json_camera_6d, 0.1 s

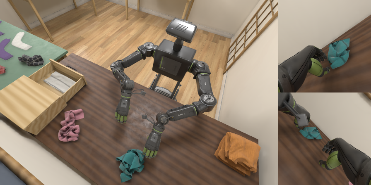R -89 168 801, -9 74 67, -18 65 -74, 34, tips 15 22 124, 21 71 125, 4 71 125, -13 72 122, -27 74 109. L 44 352 749, -20 80 57, 36 -48 80, 30, tips 15 -24 124, 21 -69 126, 4 -69 125, -13 -70 121, -28 -72 109. Base. Camera 886, 5 -56 -83
{"right": {"position": [-0.089, 0.168, 0.801], "rotation": [0.980, 0.185, -0.069, -0.175, 0.651, -0.739], "gripper": 0.034, "thumb": [0.015, 0.022, 0.124], "index": [0.021, 0.071, 0.125], "middle": [0.004, 0.071, 0.125], "ring": [-0.013, 0.072, 0.122], "little": [-0.027, 0.074, 0.109]}, "left": {"position": [0.044, 0.352, 0.749], "rotation": [-0.910, -0.365, 0.196, 0.364, -0.479, 0.799], "gripper": 0.030, "thumb": [0.015, -0.024, 0.124], "index": [0.021, -0.069, 0.126], "middle": [0.004, -0.069, 0.125], "ring": [-0.013, -0.070, 0.121], "little": [-0.028, -0.072, 0.109]}, "base": [0.000, 0.000, 0.000]}

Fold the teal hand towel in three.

{"right": {"position": [-0.090, 0.168, 0.802], "rotation": [0.980, 0.185, -0.069, -0.175, 0.651, -0.738], "gripper": 0.034, "thumb": [0.015, 0.022, 0.124], "index": [0.021, 0.071, 0.125], "middle": [0.004, 0.071, 0.125], "ring": [-0.013, 0.072, 0.122], "little": [-0.027, 0.074, 0.109]}, "left": {"position": [0.043, 0.355, 0.751], "rotation": [-0.913, -0.363, 0.186, 0.356, -0.487, 0.798], "gripper": 0.028, "thumb": [0.015, -0.027, 0.123], "index": [0.021, -0.066, 0.125], "middle": [0.004, -0.069, 0.125], "ring": [-0.013, -0.068, 0.121], "little": [-0.028, -0.069, 0.109]}, "base": [0.000, 0.000, 0.000]}
